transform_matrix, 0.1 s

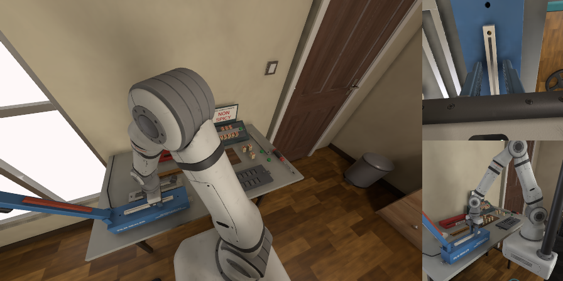R 356 249 87, 1 0 -100, -100 -2 -1, 30. Base. Camera 2 123 724, 70 -24 -67, -33 -94 0
matrix: 0.017 -1.000 0.008 0.356 -1.000 -0.017 0.004 0.249 -0.004 -0.008 -1.000 0.087; gripper: 0.030
base: 0.000 0.000 0.000

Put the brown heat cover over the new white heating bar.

matrix: 0.017 -1.000 0.008 0.356 -1.000 -0.017 0.004 0.249 -0.004 -0.008 -1.000 0.093
